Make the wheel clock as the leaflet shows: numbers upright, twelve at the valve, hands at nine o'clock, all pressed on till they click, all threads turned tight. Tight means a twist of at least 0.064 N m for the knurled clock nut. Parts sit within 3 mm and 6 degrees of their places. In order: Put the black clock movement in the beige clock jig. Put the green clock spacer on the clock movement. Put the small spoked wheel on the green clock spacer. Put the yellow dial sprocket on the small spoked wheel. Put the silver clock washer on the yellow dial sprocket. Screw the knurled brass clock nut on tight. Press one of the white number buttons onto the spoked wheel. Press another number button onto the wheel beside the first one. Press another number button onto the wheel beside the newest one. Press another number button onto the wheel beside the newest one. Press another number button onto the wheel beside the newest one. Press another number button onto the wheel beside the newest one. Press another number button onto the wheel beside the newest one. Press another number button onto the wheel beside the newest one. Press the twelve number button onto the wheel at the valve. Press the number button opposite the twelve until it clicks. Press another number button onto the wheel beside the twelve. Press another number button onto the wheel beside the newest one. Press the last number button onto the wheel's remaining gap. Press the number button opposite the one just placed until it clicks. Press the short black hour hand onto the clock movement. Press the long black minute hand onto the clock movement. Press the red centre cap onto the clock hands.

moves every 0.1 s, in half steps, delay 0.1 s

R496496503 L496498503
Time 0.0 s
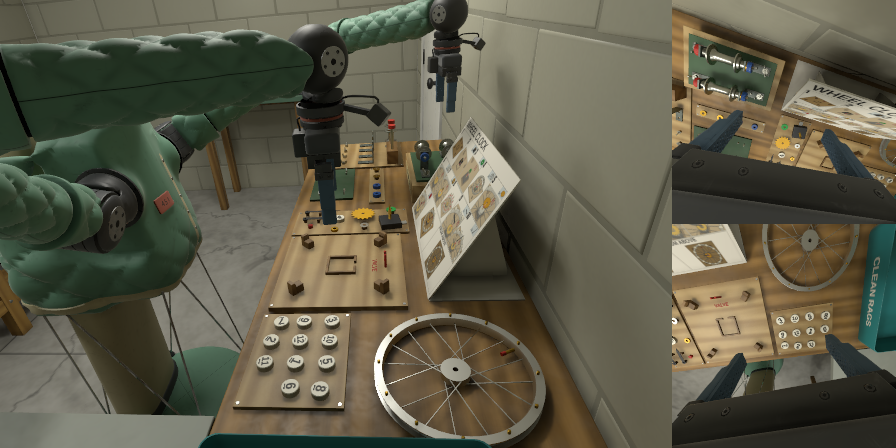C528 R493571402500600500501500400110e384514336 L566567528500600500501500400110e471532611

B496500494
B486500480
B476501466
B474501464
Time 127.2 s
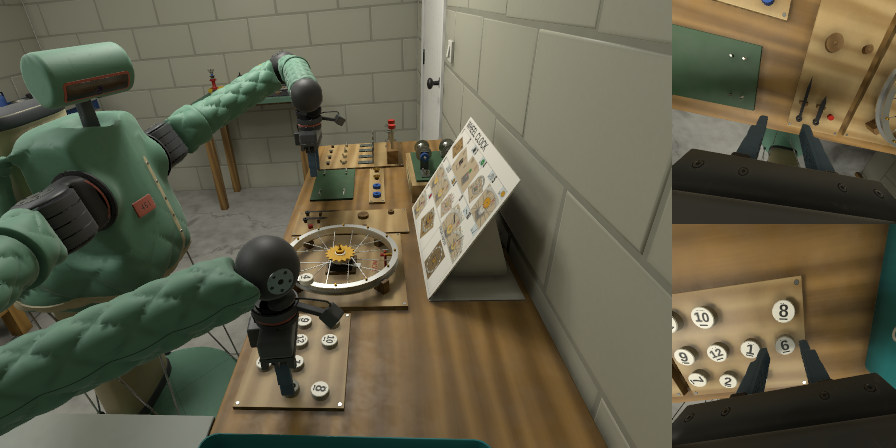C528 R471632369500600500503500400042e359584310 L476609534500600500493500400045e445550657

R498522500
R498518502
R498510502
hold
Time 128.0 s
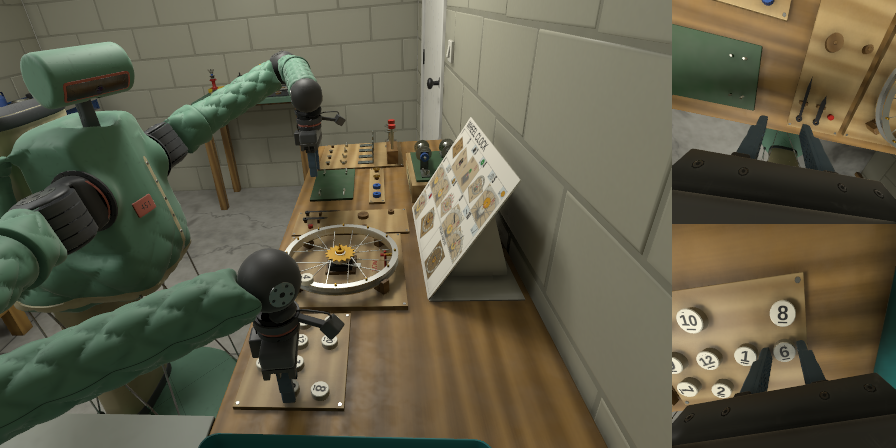C528 R471637369500600500503500400029e359585310 L476609534500600500493500400045e445550657

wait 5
R498484502
R499466504
R496442515
R495428531
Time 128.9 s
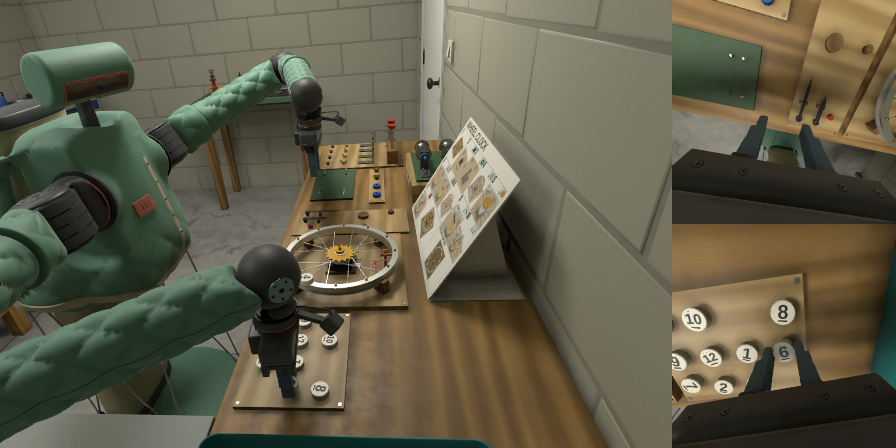C528 R471634369500600500503500400029e359584310 L476609534500600500493500400045e445550657

R492432560e540478507
R489450587e550474510
R486472608500502500500e561472514
R484488618500504500500
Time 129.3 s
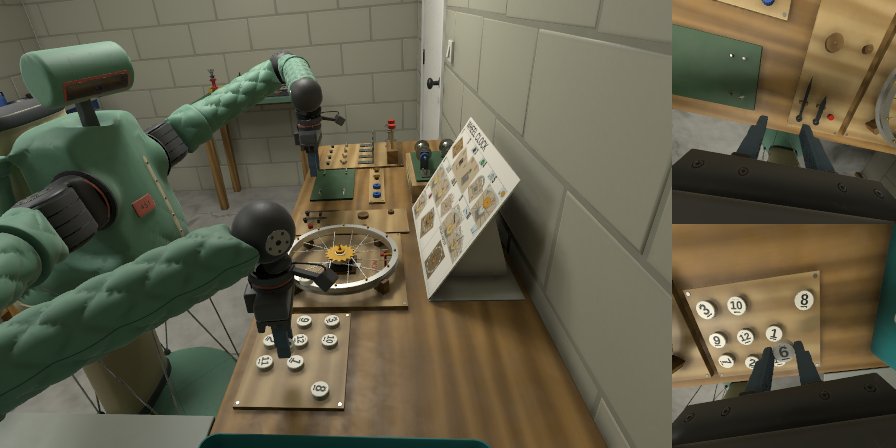C528 R470621380500600500503500400029e365580311 L476609534500600500493500400045e445550657

R483496625500506500500
R483496627502508500500
R483498625502508500500e591476533
R483498625502508500500e594472537
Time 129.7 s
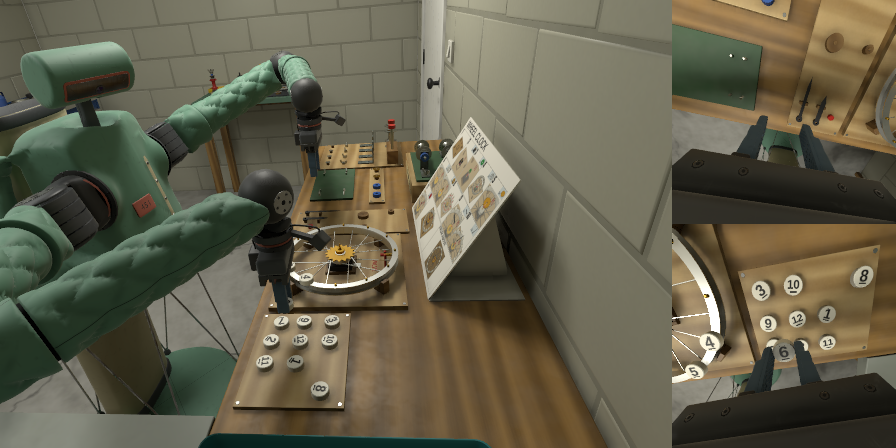C528 R467620405500600499498499400029e379576315 L476609534500600500493500400045e445550656

R483496625500506500500e601472543
R483496623500506500500e604478549
R485498624e607476557
R484498620502504500500e604476563
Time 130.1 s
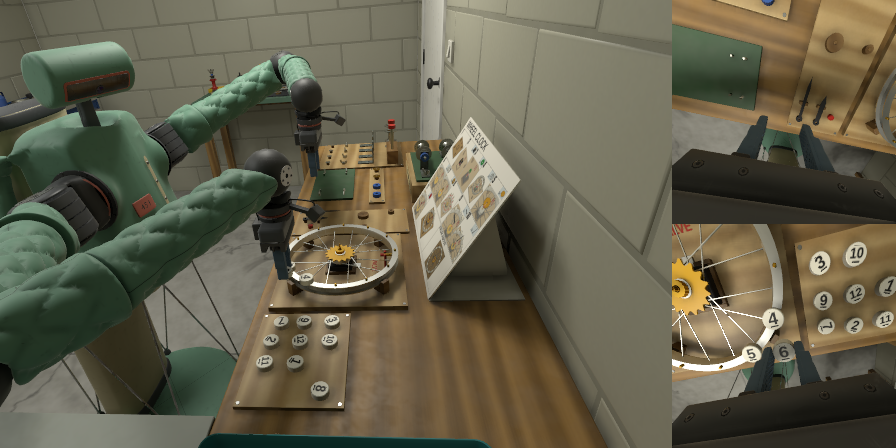C528 R464620431500600499493499400029e399570323 L476609534500600500493500400045e445550656

R486496606e591480559
R488498583e574486554
R491504556
R493510532
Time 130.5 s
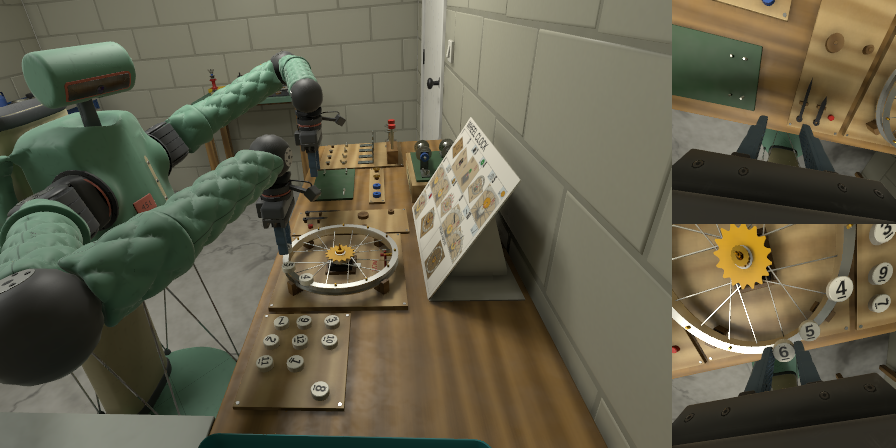C528 R462620453500600500491500400029e417565335 L476609535500600500493500400045e445550656

R494508513
R496504503
hold
hold
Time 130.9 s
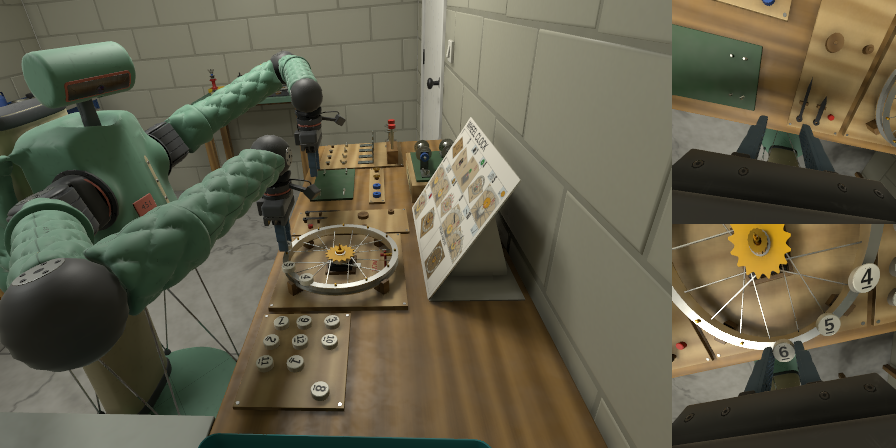C528 R461622457500600500491500400029e421565338 L476609535500600500493500400045e445550656

hold
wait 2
R500498498
hold
R498498498
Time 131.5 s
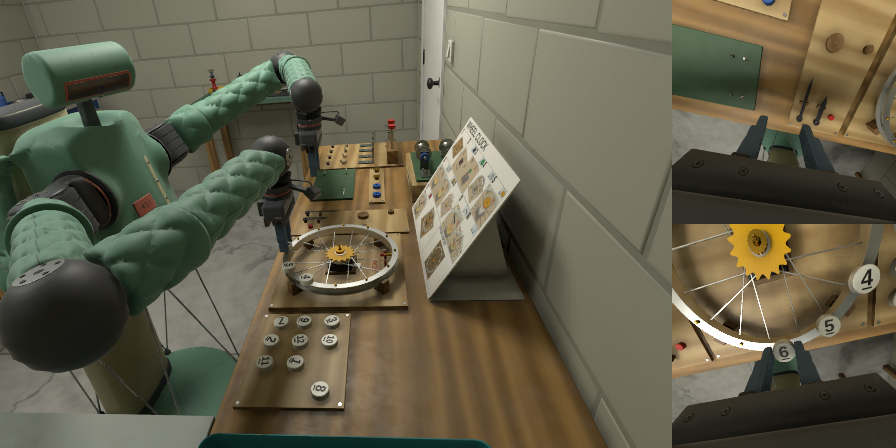C528 R461623457500600500491500400029e421565338 L476609535500600500493500400045e445550657

hold
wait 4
R498502498
R498506498
R498510498
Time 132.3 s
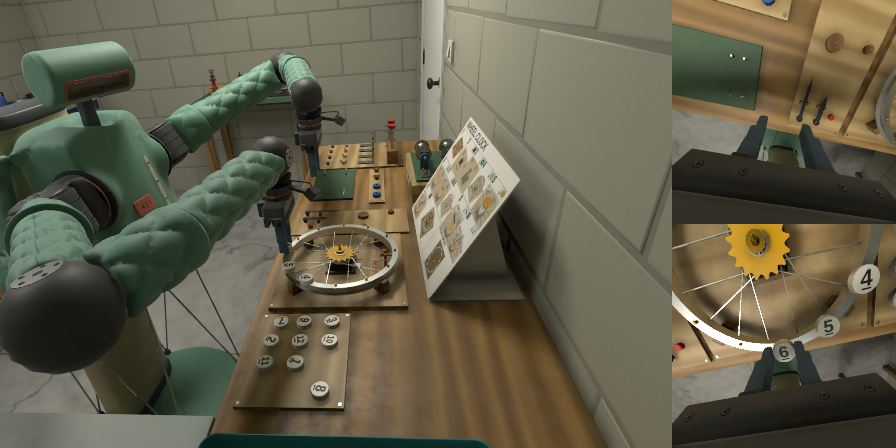C528 R461623456500600500491500400029e421565337 L476609535500600500493500400045e445550656

R498510498
R496510499
R496508501
R498502500
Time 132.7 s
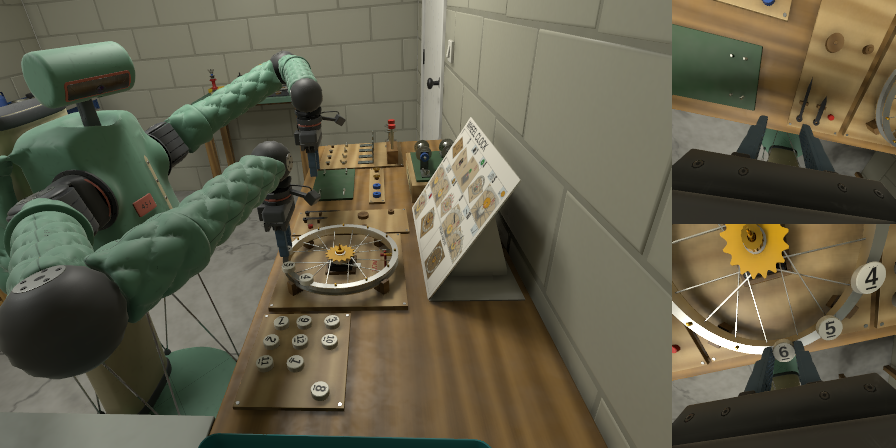C528 R461626456500600500492500400029e421567337 L476609535500600500493500400045e445550656

hold
hold
R498498500
R498498500500500500516
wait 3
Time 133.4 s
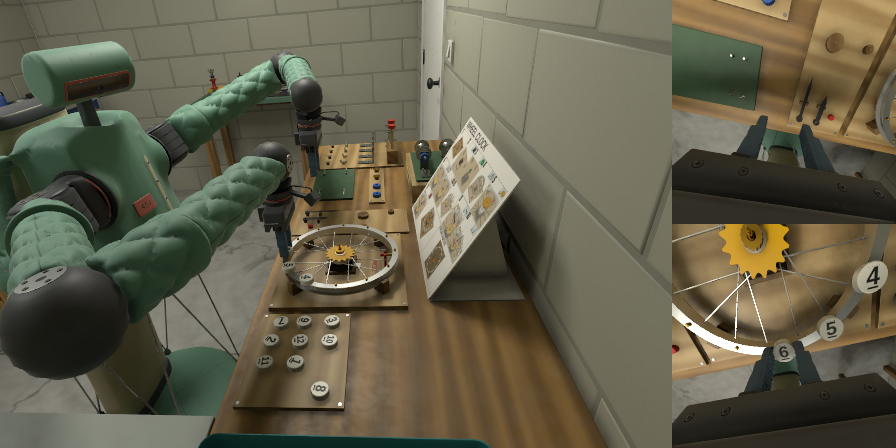C528 R461626456500600500492500400030e421567337 L476609535500600500493500400045e445550656

R498494500
R498484498
R497472494
R500470474500506500500e480492489
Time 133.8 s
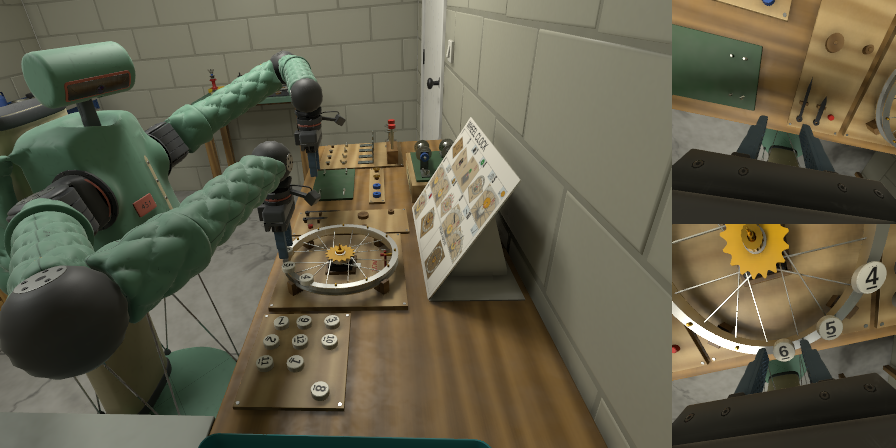C528 R461625456500600500492500400045e421566337 L476609535500600500493500400045e445550656

R501474449500516500497e456498469
R502484416500538500500e428510449
R501492390500558500500e409522441
R502498380500570500500e401526442
